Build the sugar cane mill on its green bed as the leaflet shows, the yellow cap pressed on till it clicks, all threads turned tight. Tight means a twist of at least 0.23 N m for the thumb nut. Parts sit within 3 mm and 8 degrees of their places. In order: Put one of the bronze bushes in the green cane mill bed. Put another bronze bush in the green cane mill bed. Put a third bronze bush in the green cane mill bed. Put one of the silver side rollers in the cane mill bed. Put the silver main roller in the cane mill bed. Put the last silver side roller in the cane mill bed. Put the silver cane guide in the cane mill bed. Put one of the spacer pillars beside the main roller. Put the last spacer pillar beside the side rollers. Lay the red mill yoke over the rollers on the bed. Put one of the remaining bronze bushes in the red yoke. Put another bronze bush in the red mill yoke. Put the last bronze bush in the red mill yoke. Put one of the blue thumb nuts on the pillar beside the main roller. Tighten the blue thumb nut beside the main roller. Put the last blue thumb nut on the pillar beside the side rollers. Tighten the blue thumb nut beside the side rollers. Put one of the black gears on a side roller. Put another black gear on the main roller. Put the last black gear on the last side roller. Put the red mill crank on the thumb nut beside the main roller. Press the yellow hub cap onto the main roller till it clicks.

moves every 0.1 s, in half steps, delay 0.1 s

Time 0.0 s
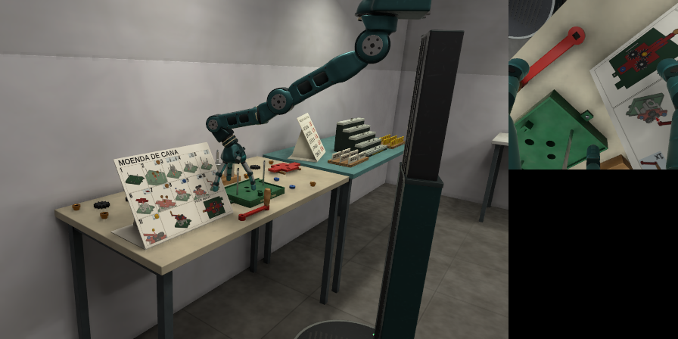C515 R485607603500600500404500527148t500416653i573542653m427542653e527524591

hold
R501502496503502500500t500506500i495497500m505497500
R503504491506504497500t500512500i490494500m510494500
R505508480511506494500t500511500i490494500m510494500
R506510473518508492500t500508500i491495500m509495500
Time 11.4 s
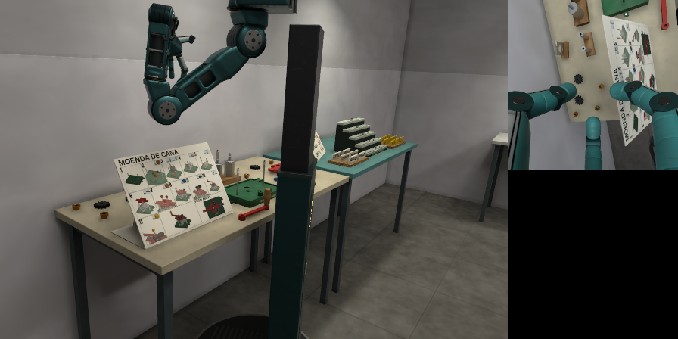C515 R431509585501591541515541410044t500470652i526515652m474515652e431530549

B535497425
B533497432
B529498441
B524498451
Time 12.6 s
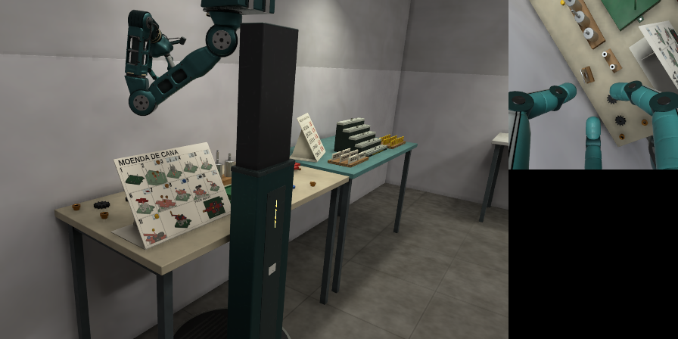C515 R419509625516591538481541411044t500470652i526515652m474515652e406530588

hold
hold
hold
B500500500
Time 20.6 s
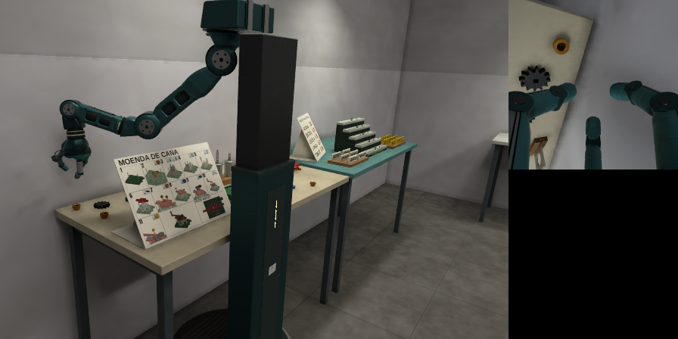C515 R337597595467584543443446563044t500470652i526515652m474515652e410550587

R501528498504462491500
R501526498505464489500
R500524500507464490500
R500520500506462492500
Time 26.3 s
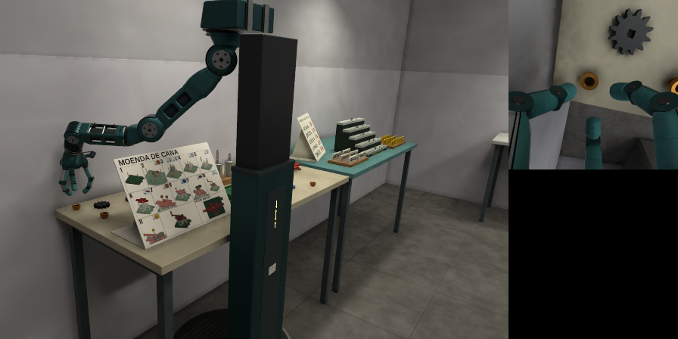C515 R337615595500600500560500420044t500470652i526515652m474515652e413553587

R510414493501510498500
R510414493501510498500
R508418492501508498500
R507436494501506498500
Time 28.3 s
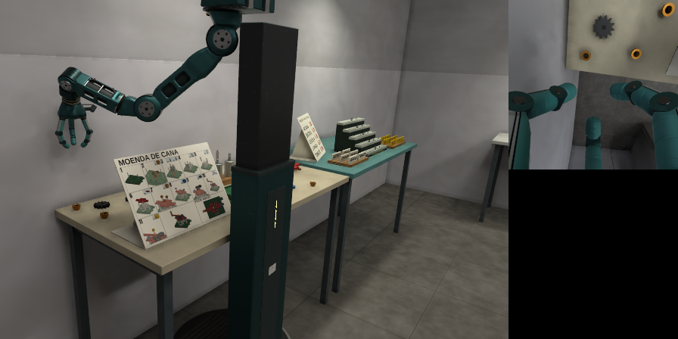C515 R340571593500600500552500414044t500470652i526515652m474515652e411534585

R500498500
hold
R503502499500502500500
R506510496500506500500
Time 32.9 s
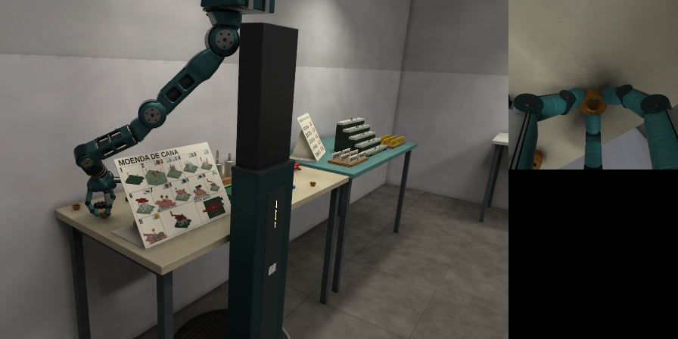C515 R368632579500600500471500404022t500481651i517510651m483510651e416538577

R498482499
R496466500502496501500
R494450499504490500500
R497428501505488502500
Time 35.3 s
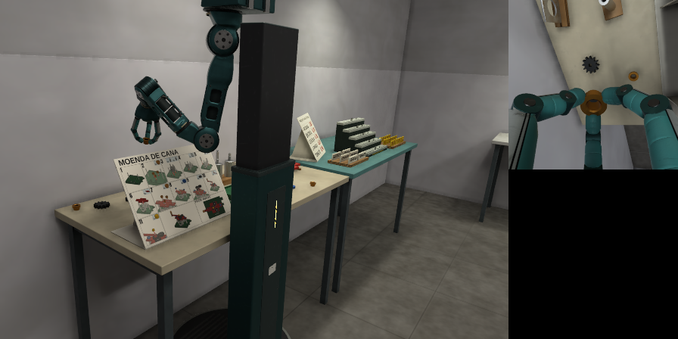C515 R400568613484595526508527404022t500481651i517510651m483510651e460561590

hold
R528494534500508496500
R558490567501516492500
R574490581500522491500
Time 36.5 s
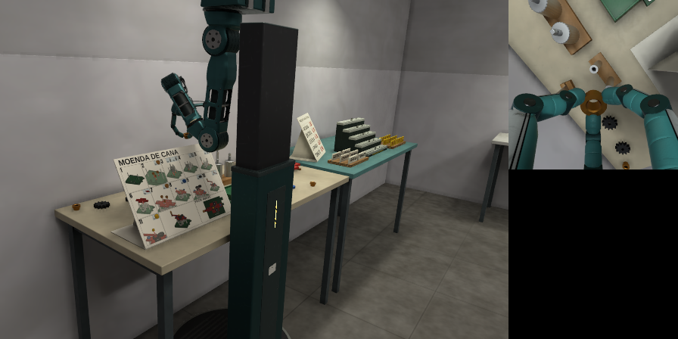C515 R434567645507598521473522406022t500481651i517510651m483510651e467561595

R593526526488534501500
R597532519489534504500
R598540515491534505500
R598550515493532506500
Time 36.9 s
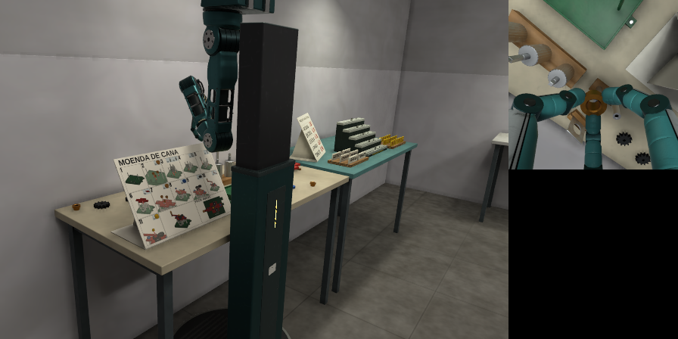C515 R456573652509599508447512416022t500481651i517510651m483510651e472561594

R594556515495530507500
R590562514498528505500
R587568512498528504500
R581574510498526504500
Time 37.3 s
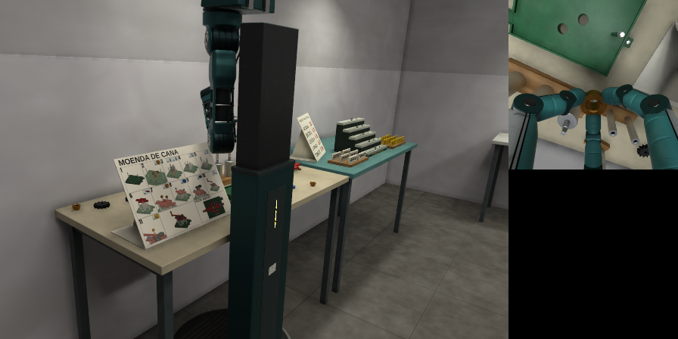C515 R476584655505600502430505429022t500481651i517510651m483510651e474561587

R576578507500526504500
R569584502501526503500
R560588498501524503500
R547586497502520501500
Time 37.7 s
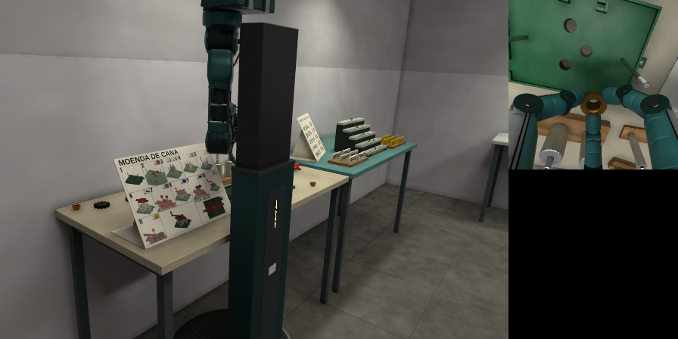C515 R490599657502600500419501442022t500481651i517510651m483510651e473561584

R535578496502516501500
R519558496
R508538497
R501520498501502498500
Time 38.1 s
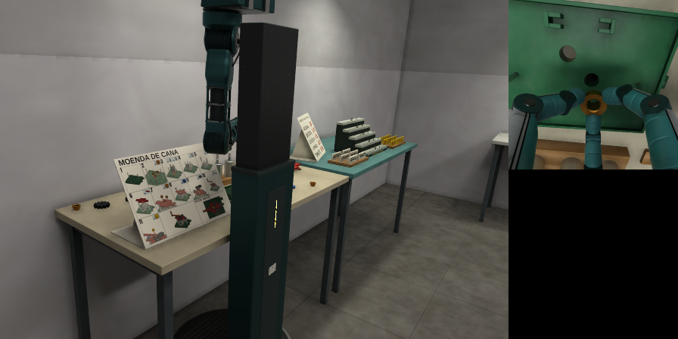C515 R499617656500600500412500453022t500481651i517510651m483510651e471561583

hold
hold
hold
R502512501
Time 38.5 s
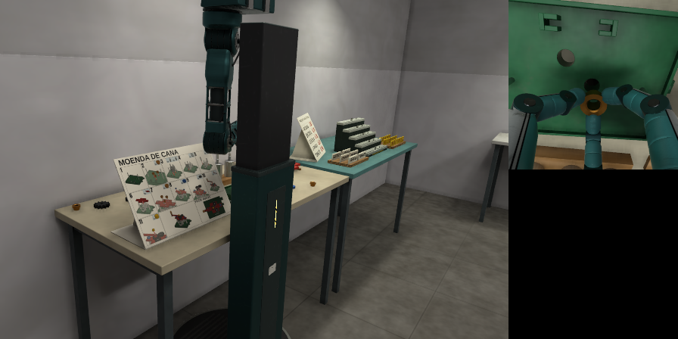C515 R499619656501600500411500454022t500481651i517510651m483510651e471561583

R504526502
R504534502
R504536502502500501500
R502528501
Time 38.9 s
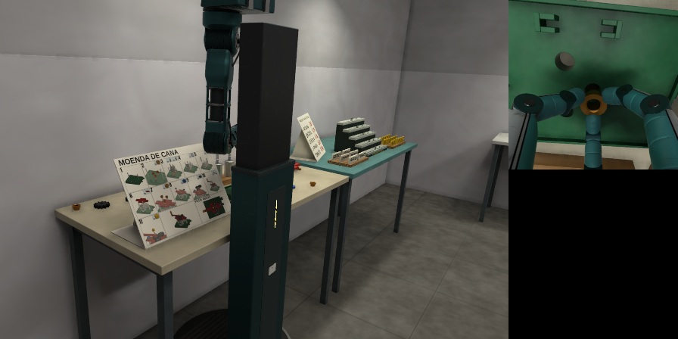C515 R500624656500600500411500454022t500481651i517510651m483510651e471561584

R500518500
R500508500
R500504500
hold
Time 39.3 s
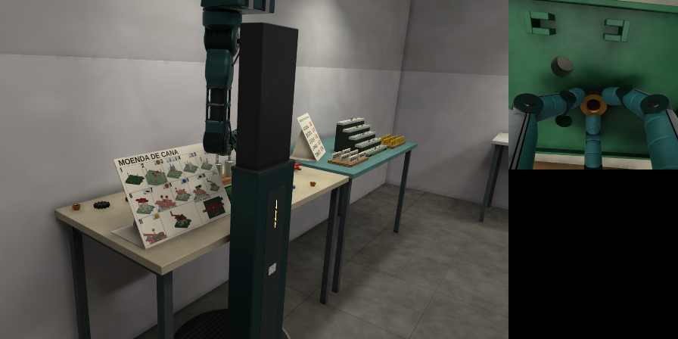C515 R500628656500600500411500454022t500481651i517510651m483510651e471561584

hold
Rt500514493i481488489m518489490
R500502500t500499500i499500500m501500500
Ri501500500m499500500
R500500500t500499500i501501500m499501500
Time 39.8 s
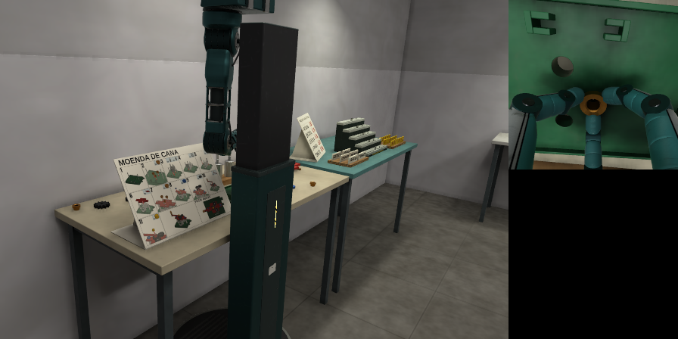C515 R500628656500600501411500454025t500479651i518510651m482510651e471561584

R499490502t500499500i501501500m499501500
R497474507t500498500i502501500m498501500
R492454523t500493500i506503500m494504500
R488440536t500493501i506503501
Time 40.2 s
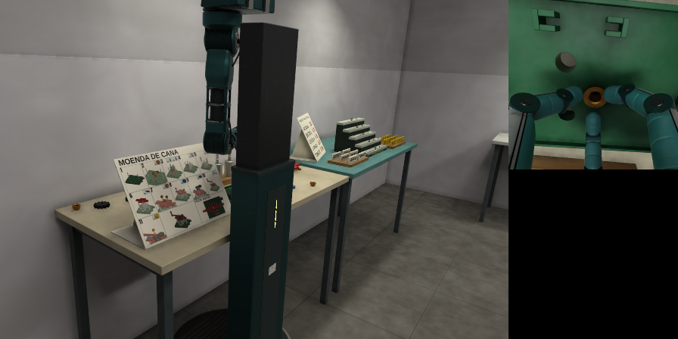C515 R500624657500600501411500454029t500477651i520512651m480512651e471561584

R486436551500502500500m495503501
R485436563
R487438573500502500500t500499500i501501500
R492442577500504500500t500499500
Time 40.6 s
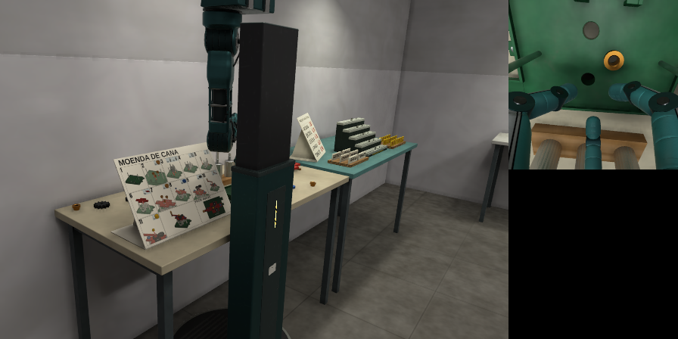C515 R497612667501600501411501455041t500471652i525514652m475515652e473562593

R496448579
R499454581499502502500
R500458583499502502500
R501458586500504500500
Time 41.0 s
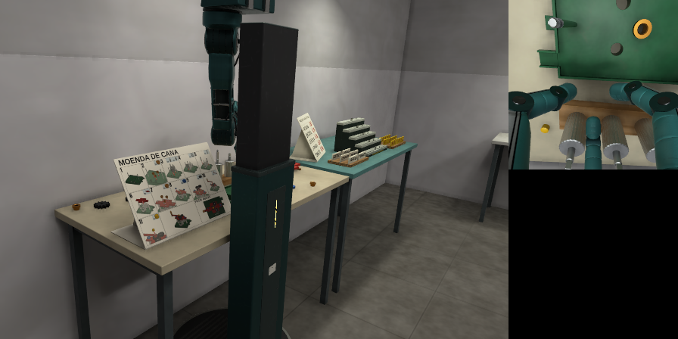C515 R496600686500600501410500457043t500470652i526515652m474515652e475559612

R502460589
R502462589500502500500
R503462587500504500500
R503462587
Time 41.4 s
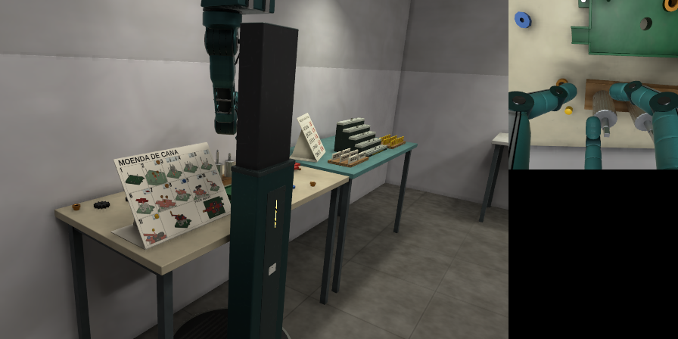C515 R496592705500600500409500459043t500470652i526515652m474515652e476552631

R502466584502504501500
R503468578
R503476558500502500500
R501484538
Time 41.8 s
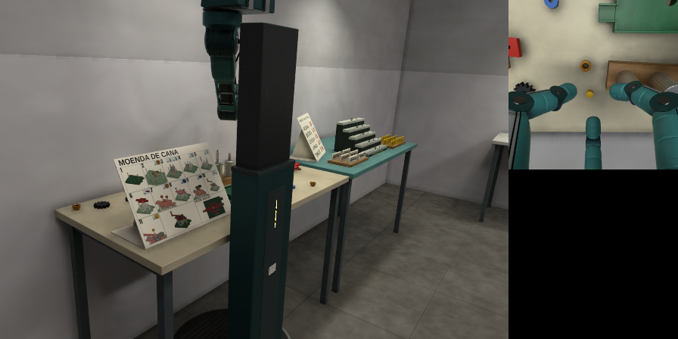C515 R497585722500600500408500461043t500470652i526515652m474515652e477540649

R501492518
hold
hold
hold
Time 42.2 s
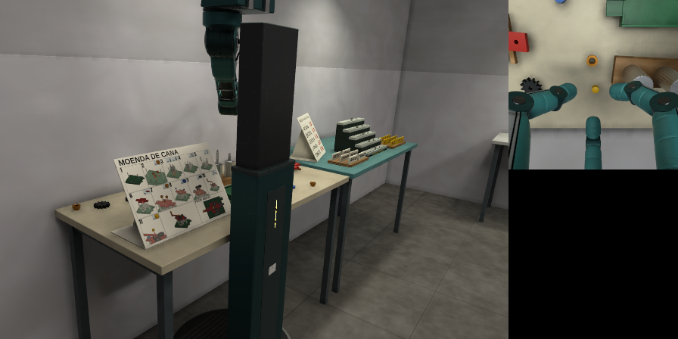C515 R497583726500600500408500461043t500470652i526515652m474515652e477535654

hold
R500506500
R500518500e500518500
R498532499e500534500
R498544499e500544500
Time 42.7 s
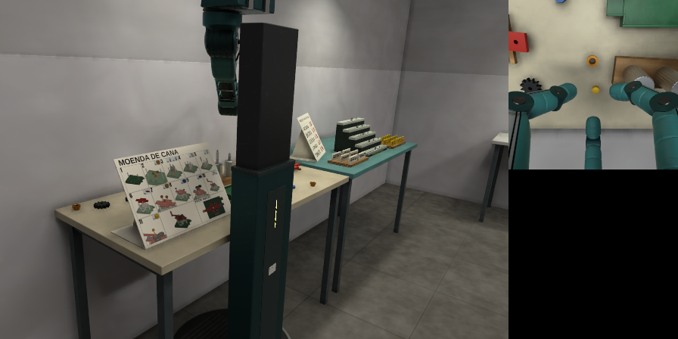C515 R497585726500600500408500461043t500470652i526515652m474515652e477537653

R499552502e500544500
R500552500e501544498
R500544500e501542498
R500540500e500542500
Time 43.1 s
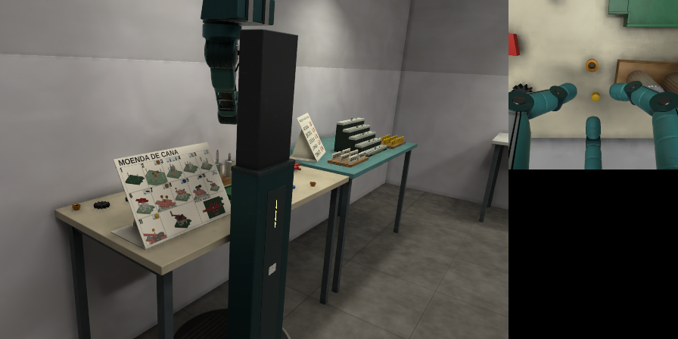C515 R497596726500600500408500461043t500470652i526515652m474515652e477546653

R500540500e500544500
R500544500e500546500
R500544500e500546500
R500546500e500546500
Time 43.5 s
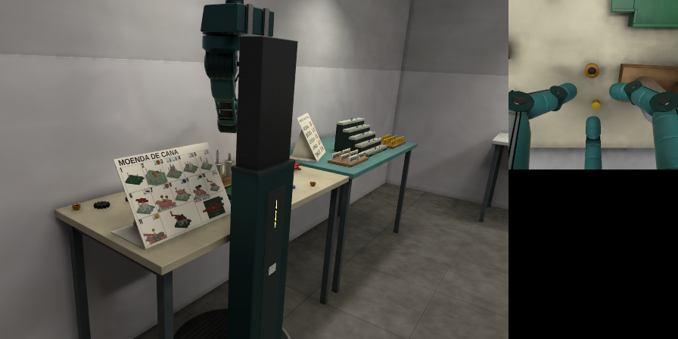C515 R497605726500600500408500461043t500470652i526515652m474515652e477555653

R500544500e500546500
R501546498e501546498
R500542500e500544500
R500540500e500544500
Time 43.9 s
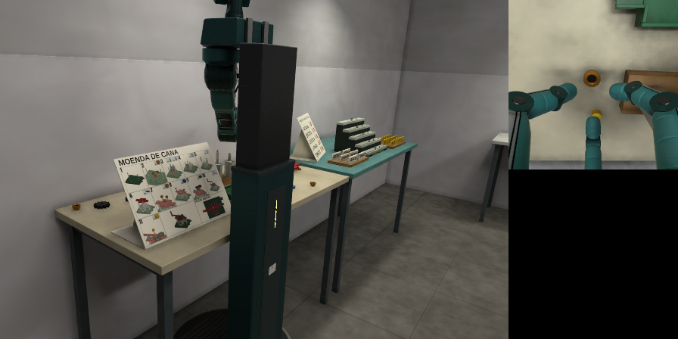C515 R497614726500600500408500461043t500470652i526515652m474515652e477565653

R498532499e500544500
R498520499e500530500
R500508500
hold
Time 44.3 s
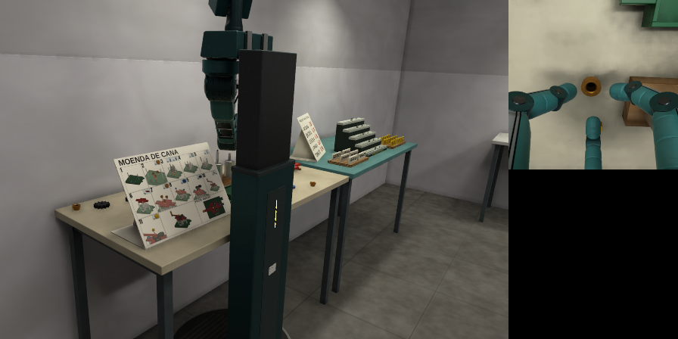C515 R497621725500600500408500461043t500470652i526515652m474515652e477574653

hold
hold
R499510502500502500500
R498520504
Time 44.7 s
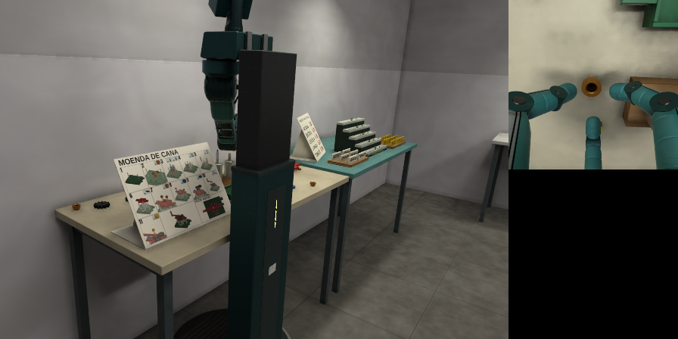C515 R497621726500600500408500461043t500470652i526515652m474515652e477574654

R498530504
R499536502
R499534502
R500528500
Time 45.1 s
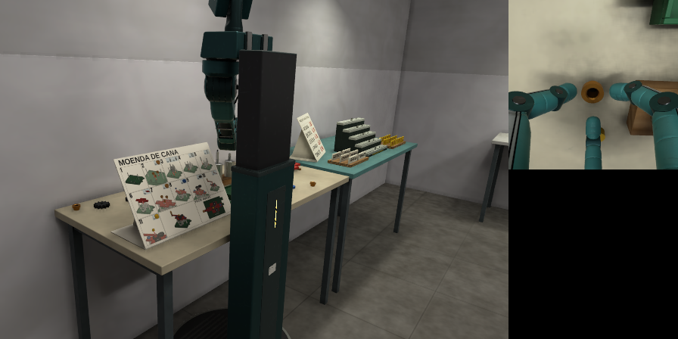C515 R497627726500600500407500462043t500470652i526515652m474515652e477573654

R500520500
R500514500
R500506500
hold
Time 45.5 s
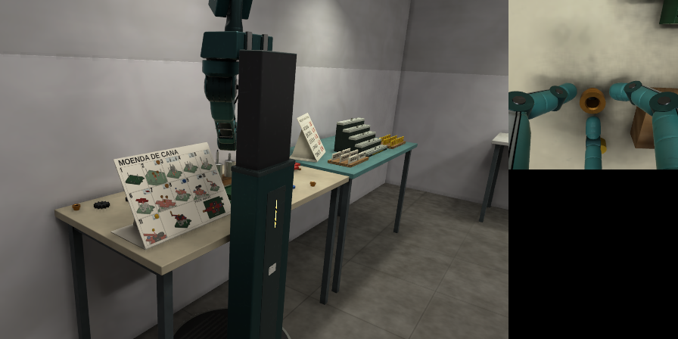C515 R497632726500600500407500462043t500470652i526515652m474515652e477573654

hold
Rt500505500i496498500m505497500
Rt500511500i491495500m509495500
Rt500511500i490494500m510495500
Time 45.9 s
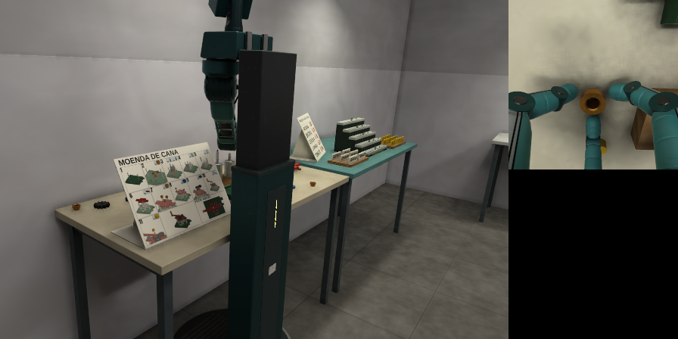C515 R497632726500600500407500462038t500473652i524514652m476514653e477573654

Rt500507497i491495496m510494496
Rt500517491i478487487m522487486
Rt500526484i468481476m533481475
Rt500527484i467481475m533481474
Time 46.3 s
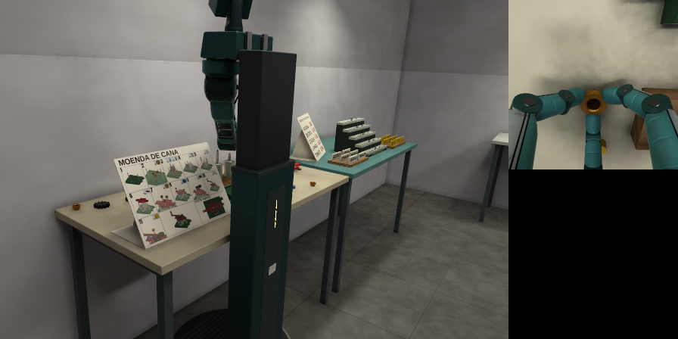C515 R497632726500600500407500462023t500480651i518510651m483510651e477573654

R500498500t500528484i466480474m534480474
R500492500
R500484500
R500482500m534480473
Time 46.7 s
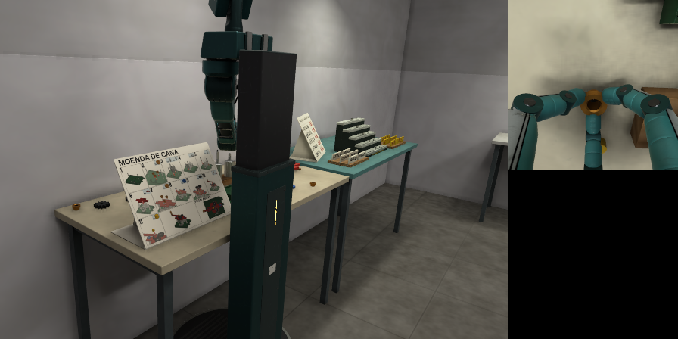C515 R497631726500600500407500462022t500481651i517510651m483510651e477573654

R500480500
R500480500
R500480500
hold
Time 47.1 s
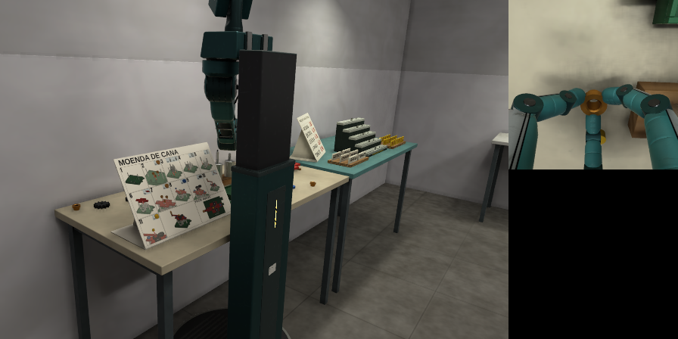C515 R497627726500600500407500462022t500481651i517510651m483510651e477573654

hold
hold
R500496500
R500488500e498490499
R500476500e498478499
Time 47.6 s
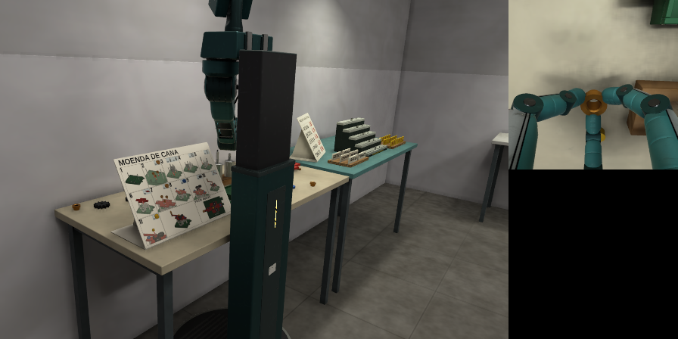C515 R497626726500600500407500462022t500481651i517510651m483510651e477573654

R500466500e498466499
R498456499e498462499
R498448499e498460499
R500454500e498460499
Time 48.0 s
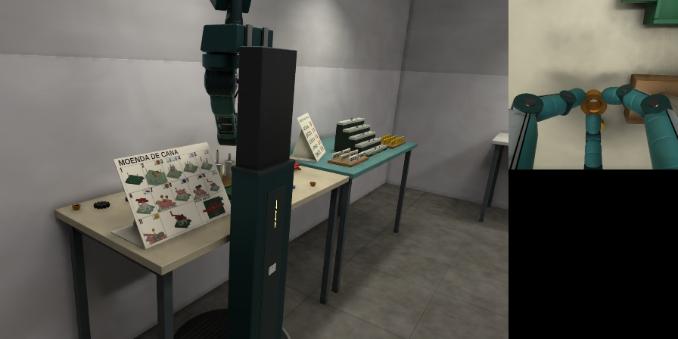C515 R497620726500600500407500462022t500481651i517510651m483510651e477567654

R500462500e500460500
R500462500e501460498
R500458500e499460497
R500460500e499460497
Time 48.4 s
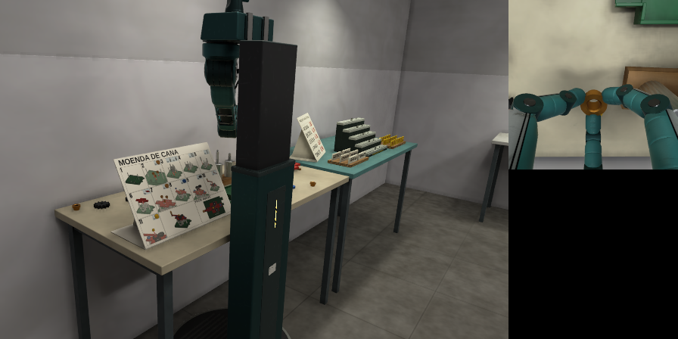C515 R497610726500600500407500462022t500481651i517510651m483510651e477558654

R500460500e498460499
R500462500e499462497
R500462500e499462497
R500460500e499462497
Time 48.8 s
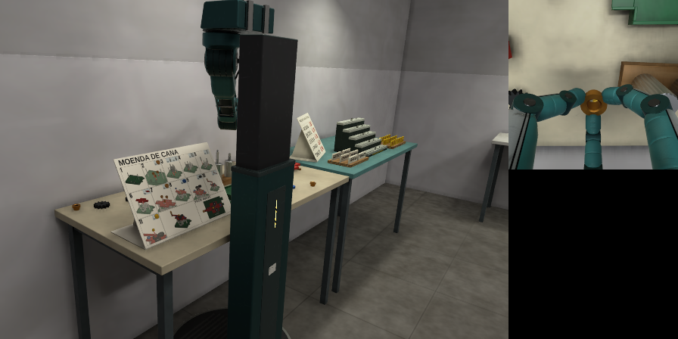C515 R497601726500600500407500462022t500481651i517510651m483510651e477550654

R500460500e498462499
R500462500t500527484i466480473e499462497
R500462500e499462497
R500462500e499462497
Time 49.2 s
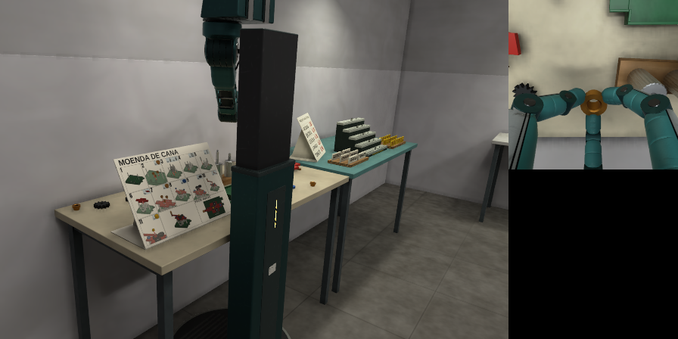C515 R497593726500600500407500462022t500481651i517510651m483510651e477542654

R500462500e499462497
R500462500e499462497
R500464500e499462497
R501472498e499462497
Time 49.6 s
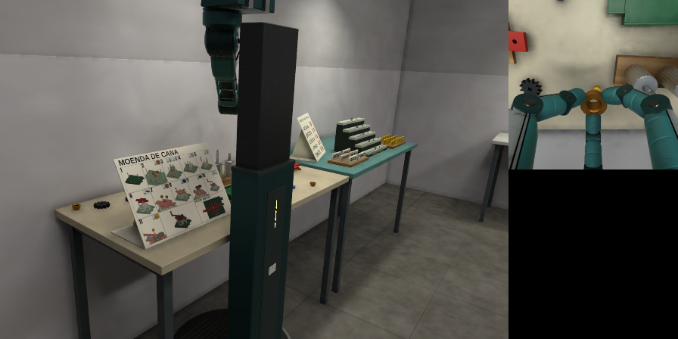C515 R497585726500600500407500462022t500481651i517510651m483510651e477534654

R501484498e499474497
hold
R500500500
hold
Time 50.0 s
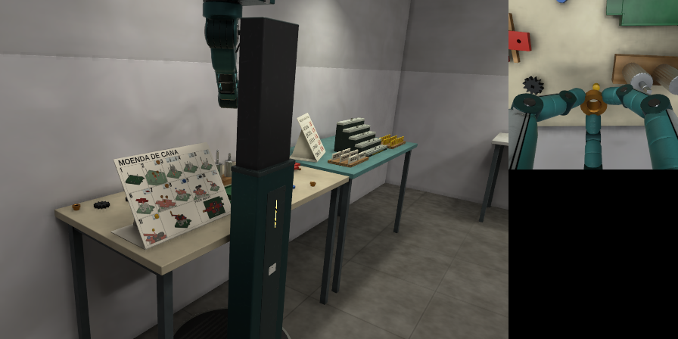C515 R497581726500600500407500462022t500481651i517510651m483510651e477528654

hold
hold
B496500497
B483500488
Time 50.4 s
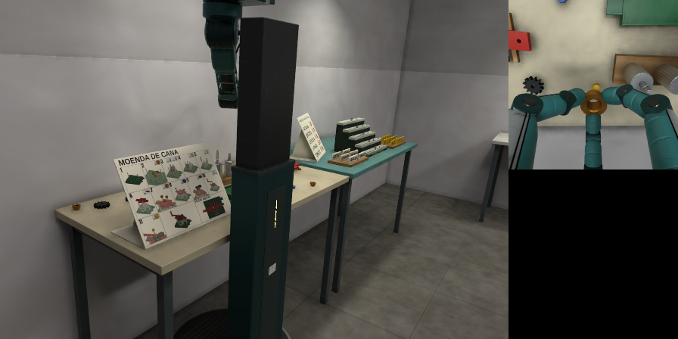C515 R497581726500600500407500462022t500481651i517510651m483510651e477528654

R501498498 B468501477
R509496493 B457501468
R515494491502500501500 B454501467
B460501472
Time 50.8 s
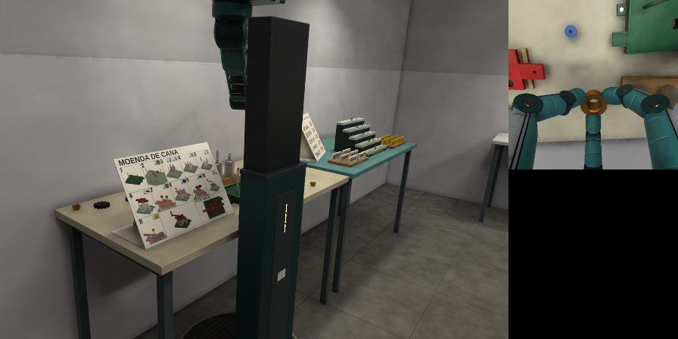C515 R518581717500600500405500469022t500481651i517510651m483510651e490528648

B474501481
hold
hold
hold
